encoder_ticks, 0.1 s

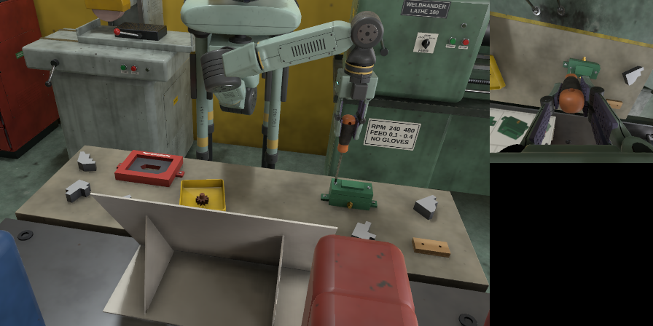R joints 15 122 -71 84 -59 110 -100, 613 275 1126, 0 0 -100, 1 100 0, 31. Torso joints 617. Base. Camera 1521 4 1594, -84 2 -54, 0 100 3
2219,3431,1243,3001,1381,3298,912,31,617,0,0,2048

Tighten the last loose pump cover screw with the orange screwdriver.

2227,3438,1235,3005,1387,3288,1256,22,616,0,0,2048
